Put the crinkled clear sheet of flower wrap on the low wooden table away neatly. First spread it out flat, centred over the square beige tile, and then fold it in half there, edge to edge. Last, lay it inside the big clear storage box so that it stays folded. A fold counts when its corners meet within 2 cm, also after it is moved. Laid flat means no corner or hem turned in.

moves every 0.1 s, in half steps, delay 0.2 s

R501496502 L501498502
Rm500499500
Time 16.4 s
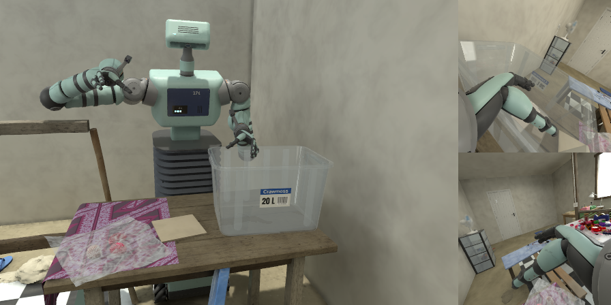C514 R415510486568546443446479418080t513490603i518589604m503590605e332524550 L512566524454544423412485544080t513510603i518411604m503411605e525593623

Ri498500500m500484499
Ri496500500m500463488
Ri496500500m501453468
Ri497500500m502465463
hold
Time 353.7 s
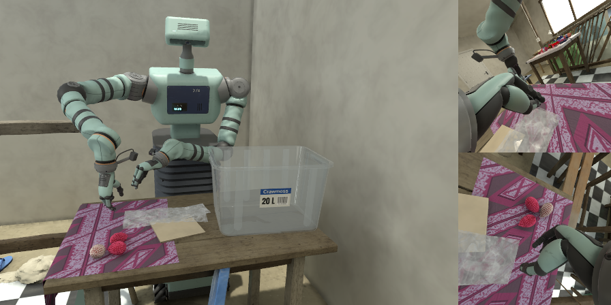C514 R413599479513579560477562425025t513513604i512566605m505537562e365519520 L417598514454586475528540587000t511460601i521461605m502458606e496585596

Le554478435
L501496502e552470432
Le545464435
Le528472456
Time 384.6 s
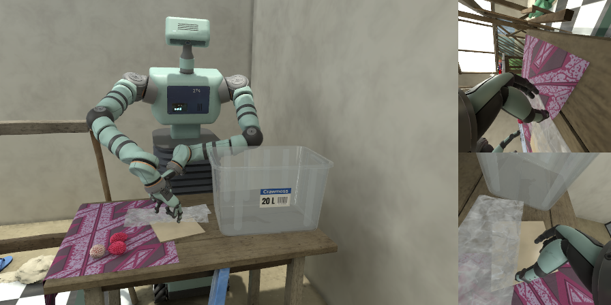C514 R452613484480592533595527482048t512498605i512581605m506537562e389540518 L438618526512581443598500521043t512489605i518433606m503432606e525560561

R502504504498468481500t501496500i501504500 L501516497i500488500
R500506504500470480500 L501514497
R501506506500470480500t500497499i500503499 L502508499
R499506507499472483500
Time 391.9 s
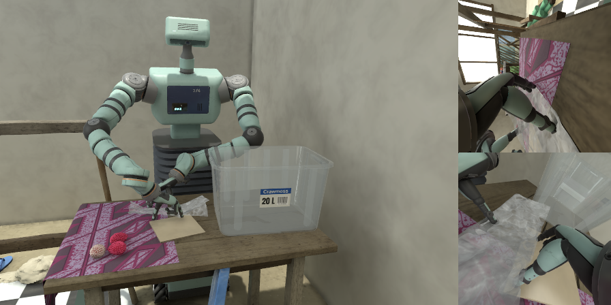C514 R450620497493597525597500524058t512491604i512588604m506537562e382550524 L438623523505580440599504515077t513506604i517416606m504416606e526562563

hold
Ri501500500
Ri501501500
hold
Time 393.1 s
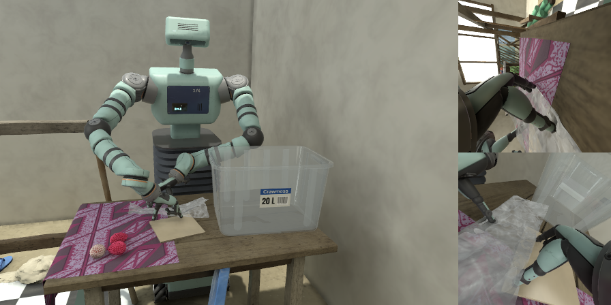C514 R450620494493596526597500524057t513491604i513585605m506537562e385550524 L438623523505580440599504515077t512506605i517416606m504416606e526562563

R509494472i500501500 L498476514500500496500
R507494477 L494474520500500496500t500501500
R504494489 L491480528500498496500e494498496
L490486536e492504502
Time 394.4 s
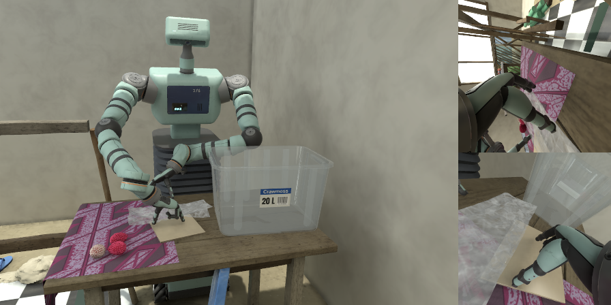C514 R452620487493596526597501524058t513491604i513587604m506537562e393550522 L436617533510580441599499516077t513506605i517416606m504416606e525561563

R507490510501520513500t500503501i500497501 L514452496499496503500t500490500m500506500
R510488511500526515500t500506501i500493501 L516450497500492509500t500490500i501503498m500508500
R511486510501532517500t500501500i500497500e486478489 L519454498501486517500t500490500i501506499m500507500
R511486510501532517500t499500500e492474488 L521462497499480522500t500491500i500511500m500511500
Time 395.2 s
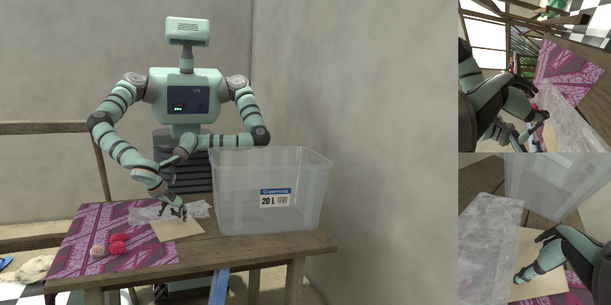C514 R456617490483593532597522487048t513498605i513580606m506537562e388541519 L442601531505582443593518533034t513484605i518436606m504438606e536563568

R511492508507530519500t500501499i500497499 L517478499499476527500t500495500i500506500m500506500
R511494510508530518500t500502499 L517478499499476527500t500494500i500506500m500506500
R511494510510530517500t499503500i499496500 L517478499499478527500t500494500i500506500m500506500
R513494509510530517500t499505500 L515480500498480525500t500493499i500506499m500506499
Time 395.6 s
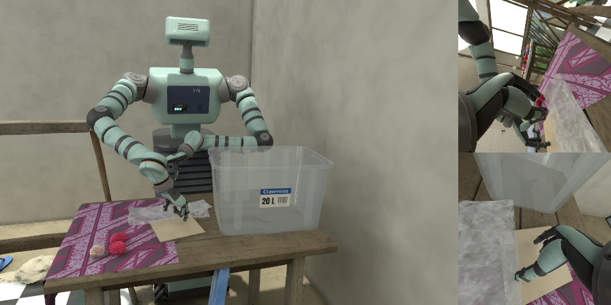C514 R458615492479589541587536466043t513500605i513575605m506537563e391537517 L445596530498582443579536549019t513478605i518445606m504446606e539570577

R513496509511530519500t500505500i500496500 L511482499499482521500t500493499i500506499m500506499
R511498510513530518500i500497500 L506486499500486513500t500494500i500505500m500506500
R511500510514530516500t500503500i500496500 L504490500500492509500t500496500i500504500m500505500
R511500508514530516500t500504500 Lt500496500i500504500m500504500
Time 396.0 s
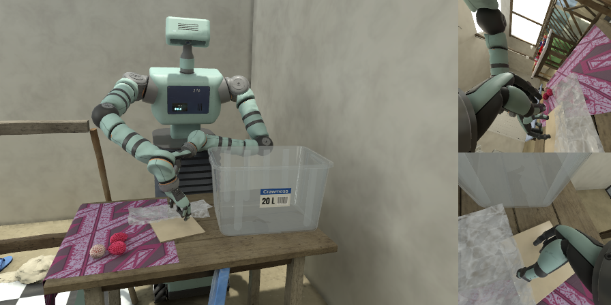C514 R461615494478582553571551452036t513505605i513571605m506537563e397535516 L448592530492582443564548560004t513470604i518453605m504453605e539575585

R511500508514530516500t500504500i500496500 Lm500501500
R513500509516528515500t500504500 Lt500495498i500503499m500501499
R511502510517528517500t500504500i500496500 Lt501491497i499506498m500503499
R509502509517530517500t500504500 Lt501489496i499507497m500504498
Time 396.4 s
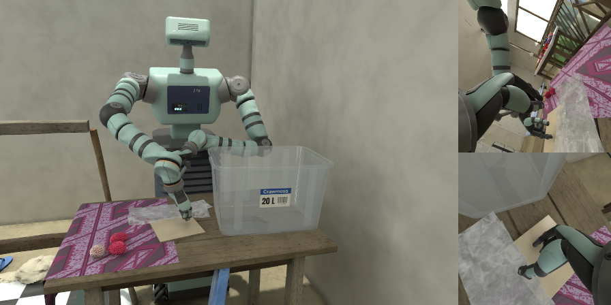C514 R463615496483572567552564444030t513509605i513567605m506537563e404536517 L449592529491581443561550561000t513466605i518456605m504457605e539576586

R509502509516530515500t500504500i500496500 Lt500497499i500502499m500501500
R509502509513526514500t500504500 Li500502499
R509500509511520510500t500502500i500497500
R505498506508514507500t501507499i501493499m500500498 Lt501497499
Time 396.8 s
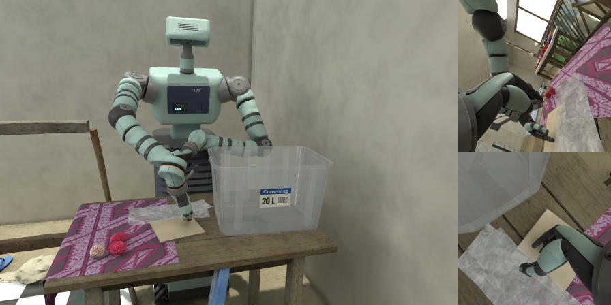C514 R466616498491561578531577444024t513514605i513563605m506537563e410537518 L449592530491581442561550561000t512464604i518457605m504458605e539576586

R503498505504510505500t500501500i500499500m499500500
Rt500504499i500496499m500500499
Rt499499500i499503500m500500501
hold
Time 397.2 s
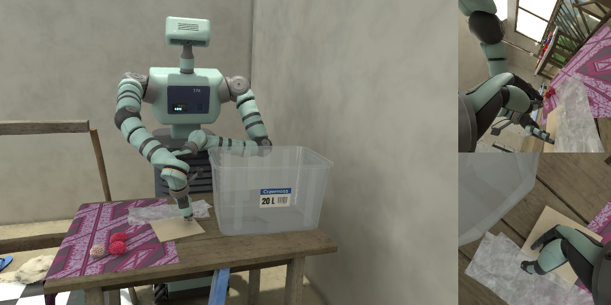C514 R467616499496557582521581445017t513518604i513559605m505536562e413538519 L449592530491581442561550561000t512465604i518457605m504458605e539576586

hold
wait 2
R497498504
L499498503
hold
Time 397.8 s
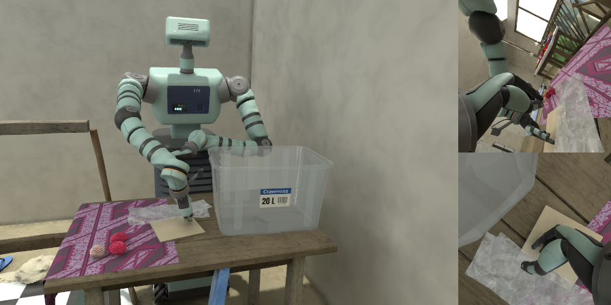C514 R467617499496557582521581445019t512517604i512561605m505537563e412538519 L449592530491581442561550561000t512465604i518457605m504458605e539576586

hold
R496498511t500501500i500499500
R495500518t501504500i501497500m500500499e494494496
R493500523t500502500i500499500m499500500
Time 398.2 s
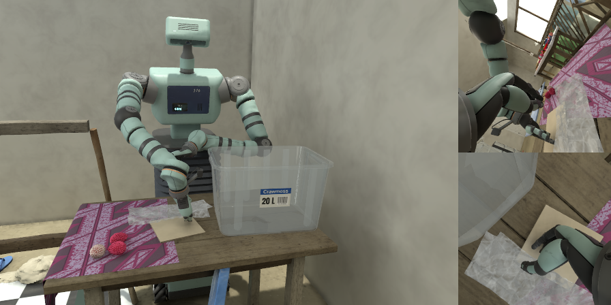C514 R467617500496557582521581445019t512517604i512561605m505537563e412538519 L449592530491581442561550561000t512465604i518457605m504458605e539576586

R493500523t500502500i500499500m499500500
R493500523t500505499i500495499m500500499
R493498523t500502500i500497500m501500500
R492498521t500502500
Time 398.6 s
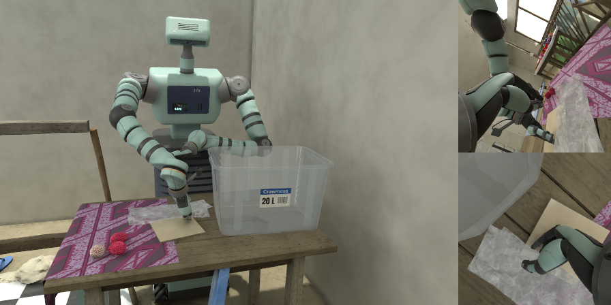C514 R466618505496557582521581445014t513521604i513559605m505536562e408536517 L449592530491581442561550561000t512465604i518457605m504458605e539576586

R493498519t500499501i500501501m500500501
R494496511t500501500i500499500
Rt500506499i500494499m500500499
Rt500501500i500498500m500501500
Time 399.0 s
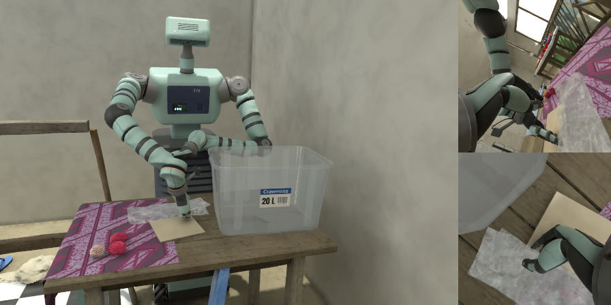C514 R464618508496557582521581445012t513522604i513558605m505536562e405535517 L449592530491581442561550561000t512465604i518457605m504458605e539576586

Rt500505499i500496499m500500499
Rt500497501i500503501m500500501
hold
hold
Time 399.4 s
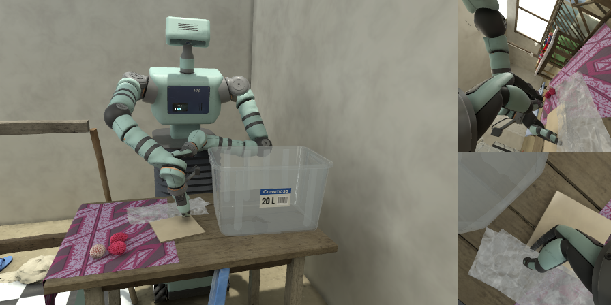C514 R464618508496557582521581445007t513525604i513554605m505537562e405535517 L449592530491581442561550561000t512465604i518457605m504458605e539576586

hold
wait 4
R501500502 L498506505502502499500e503494492
L498516510505504496500
R499500503 L500530518507508490500
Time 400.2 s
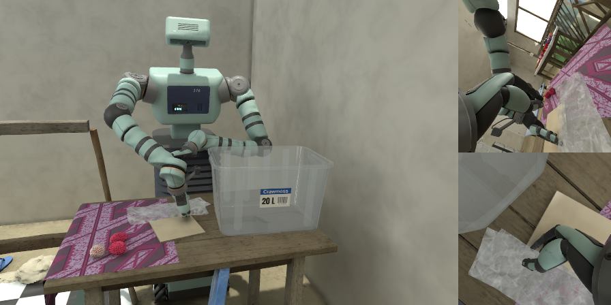C514 R464618508496557582521581445012t513522605i513557606m505536562e405535517 L449592530491581442561550561000t512465604i518457605m504458605e539576586

L498542525511512486500
L496550529513514485500
L496552529513514485500e502492486
L497550526513512485500e500492485
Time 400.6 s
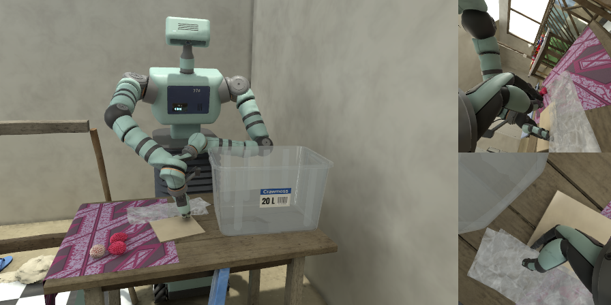C514 R464619508496557582521581445012t513522605i513557606m505536562e405536517 L448599533493585447568542560000t512465604i518457605m504458605e540575585

L498546523512510488500e498494490
L498542519507508492500e496498495
L499540512504504494500e496502500
L499540507503502496500
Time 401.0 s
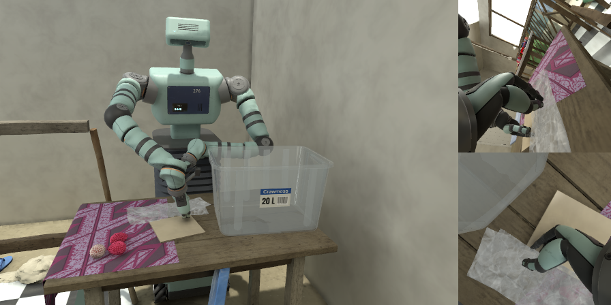C514 R464619508496557582521581445012t513522605i513557606m505536562e405536517 L448612539498590456578529556000t512465604i518457605m504458605e540574583

L499538503
L502528499
L504514494
L506504489
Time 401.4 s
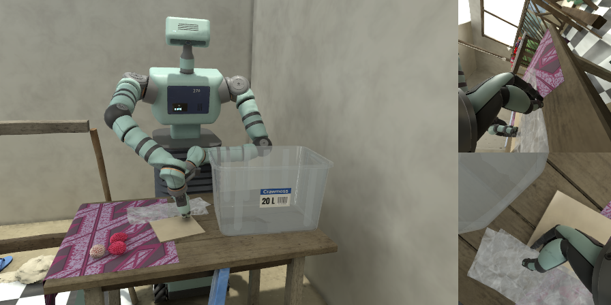C514 R464619508496557582521581445012t513522605i513557606m505536562e405536517 L448620540500591458579526555000t512465604i518457605m504458605e538576584

L507500488
L507498486
L507496486t501493498i499505498m500502499
L507496488t501490496i499507497m500503498
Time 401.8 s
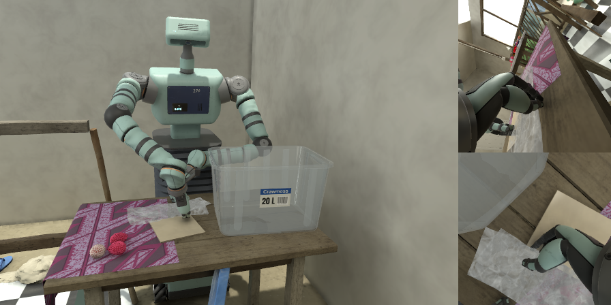C514 R464619508496557582521581445012t513522605i513557606m505536562e405536517 L449623538500591458579526555000t512465604i518457605m504458605e539575584

L506498489
L504498494
Lt502492497
Ri499499500
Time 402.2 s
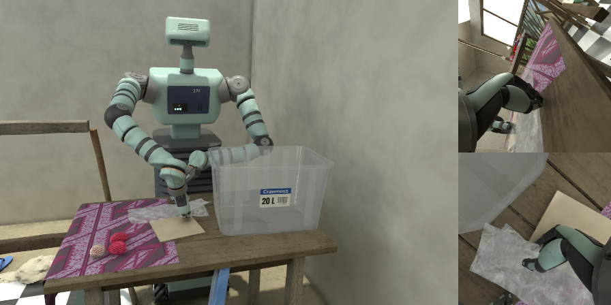C514 R464619508496557582521581445012t513522605i513557606m505536562e405536517 L450623535500591458579526555000t512463603i518457605m504459604e539574582

hold
Ri499499499
hold
Ri500500499m499500500
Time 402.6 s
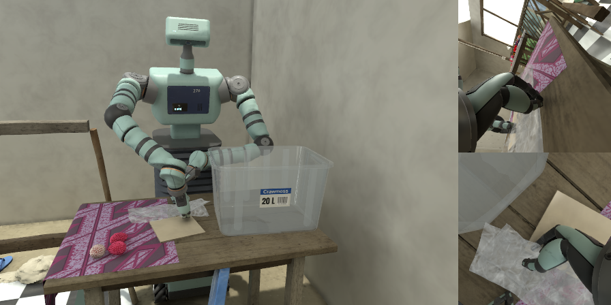C514 R464619508496557582521581445012t513522605i512557606m505536562e405536517 L450623535500591458579526555000t512463603i518457605m504459604e540574582

hold
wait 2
Ri500500501
hold
Rt500505500i500498501 L499494503t502485494i499511495m500504498
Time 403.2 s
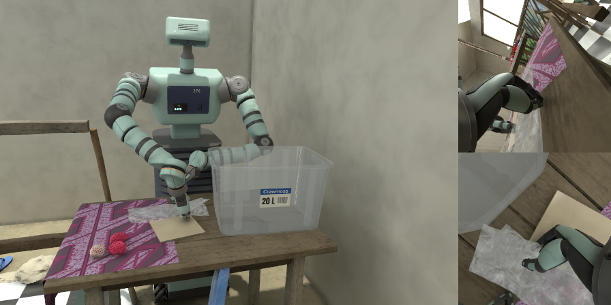C514 R464619508496557582521581445012t513522605i513556605m505536562e405536517 L450623535500591458579526555000t512463603i518457605m504459604e540574582

Rt500506500i500495500m501500500 L498484505t504475487i498518491m501508496
R499496503t500506500i501494500 L498472510t505470482i498521488m501510495e505490491
R499494503t500505500i501493500 L497462512m500510494e507490490
Rt500505500i501494500 L497456512e506492495
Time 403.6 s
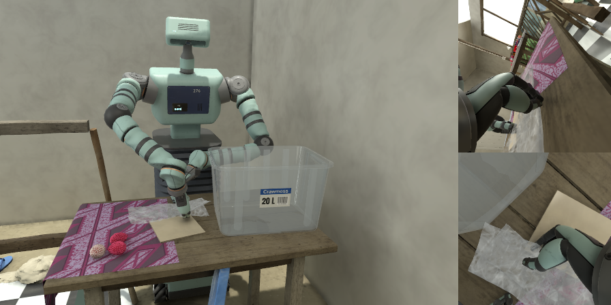C514 R464619508496557582521581445006t513526605i513554606m505536562e405536517 L450621535500591458579526555000t512460603i518458605m505459604e540573582

Rt500505500i501493500 L501454511499498503500i498520488e507494497
Rt500505500i501493500 L503452505496496506500t506474484i498518490m500509495e511494499
R501496502t500506500i501493499 L505446497493496508500t504482489i499512494m499506497
Rt500506500i501493498 L510440493491494509500t502489494i500507497m499503499
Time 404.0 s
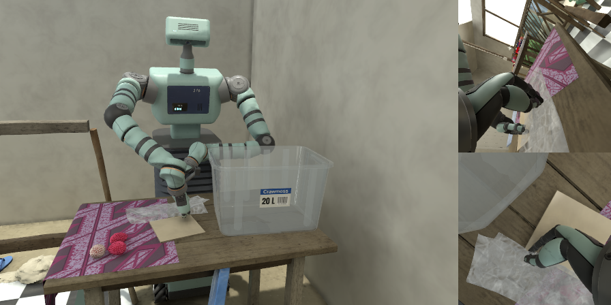C514 R464618508496557582521581445000t513532605i514547606m506536562e405536517 L450612537499590457578528556000t511459602i517461604m504460604e542572581

R499494503t499507499 L514440491492494511500t501497497i501502499m499501500
Rt500508498i500493498 L515442489492494511500t501504500i501498501m501498501
Rt502521491i503480491m500500498 L514446487492492511500e514490498
R496494500t505535482i507468480m500500497 L513454485493492508500m500499501
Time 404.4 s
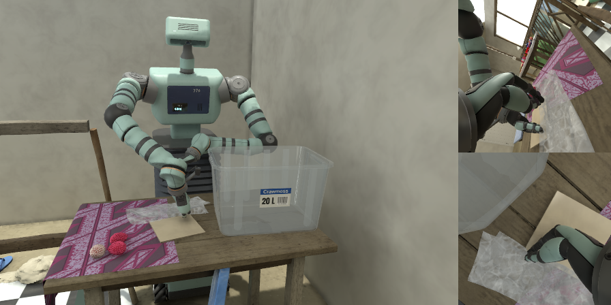C514 R464618508496557582521581445000t512534606i515544606m506536562e405535517 L452599535494587452573537557000t511460602i520460604m502460604e545571583

R488488499500502500500t506539477i508464475 L514464482493492508500t500501500
R479482499500504500500m500500497 L516474482493492508500
R471478498500506500500t510529483i505479483m500500498 L517480479493492508500
R465476496500508500500t509523486i502491493m500500498 L517484479494492505500
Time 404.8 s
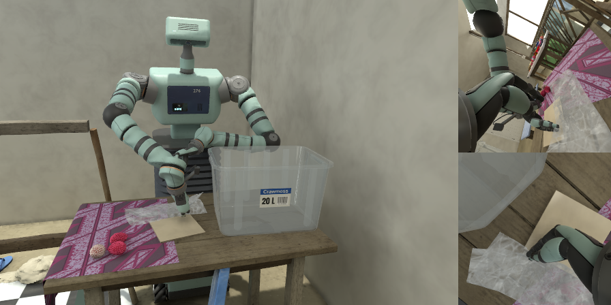C514 R463617508497557582521581445000t507547601i518524596m505538559e402534516 L455590531491584447567544559000t511463602i519458605m502459605e548569583

R463474497501508502500m500500498 L515486480495492504500
R463474497501506502500i503489491m500500498 L511490486495494504500
R463474495500506500500i503487488m500499499
R464474495500508500500m500499499
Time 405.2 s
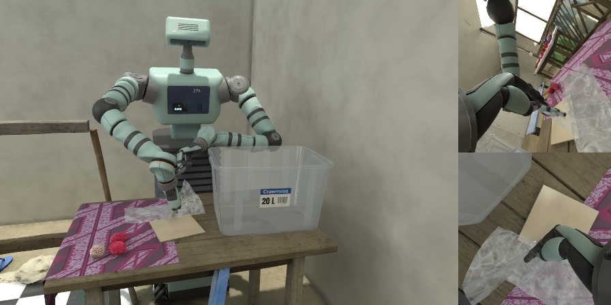C514 R455612507501557582517581444000t508551599i518524597m505542558e393529515 L459587526491582443562549561000t511463602i519458605m502458605e549569584

R464474495500508500500t509521487 L499496503m501501499
R465476496500506500500i503490491
R472480497502504499500i502491492
R482484500
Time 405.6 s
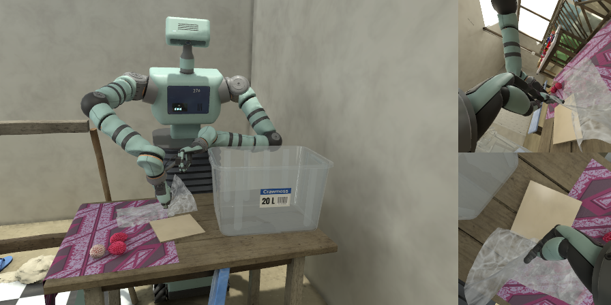C514 R448607505506557582514581443000t508552599i518520593m505544558e384524515 L459587526491581442561550561000t511463602i519458605m503459605e549569584

R492492502501502502500 Lm500501500
R499496503
R501496502500500500500t504485505i496521511m500495501
Rm500494502
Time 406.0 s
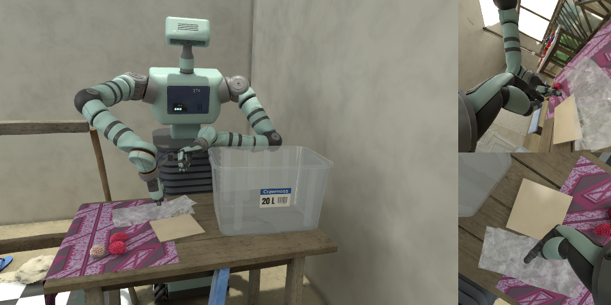C514 R444605505508556582513581443000t508552599i518521594m505544558e382523515 L459587526491581442561550561000t511463602i519458605m503459605e549569584

Rm500494503 Li500501500
Rt504490503i498514506m500496502 Lt500499500
Rt506514492i503490494m500498499
Rt505508496i502495498m500500498
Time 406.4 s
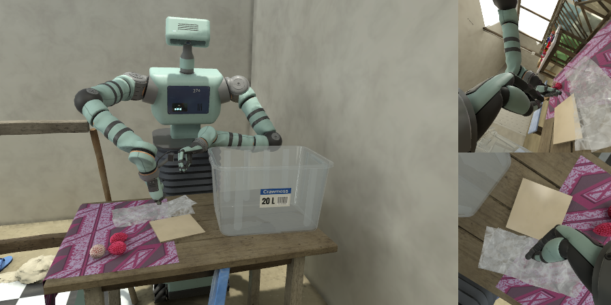C514 R444605505508556582513581443000t508544602i516533601m505538561e382523515 L459587526491581442561550561000t511463602i519458605m503459605e549569584

Rt505504498i501500500 Lt500499500
Rt504490502i499513504m500499501
Rt503480504i499520505m500500501
Rt503478504i499524504m500500502
